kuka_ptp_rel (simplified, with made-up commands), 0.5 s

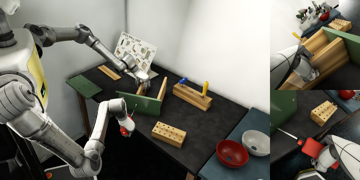R joints 25 11 -60 97 14 -94 106, 479 35 772, -28 34 -90, 75 -51 -43, 0, tips 17 40 129, 24 57 131, 6 49 130, -11 57 130. L joints 49 60 -80 91 51 -21 27, 678 304 843, 5 -1 -100, -82 57 -5, 10, tips 15 -31 134, 25 -57 135, 6 -57 135, -11 -57 132. Torso joints 823. Base. Camera 313 -802 1736, 21 76 -61, 96 -26 0

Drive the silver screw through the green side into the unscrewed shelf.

L: GRIP(0.0)
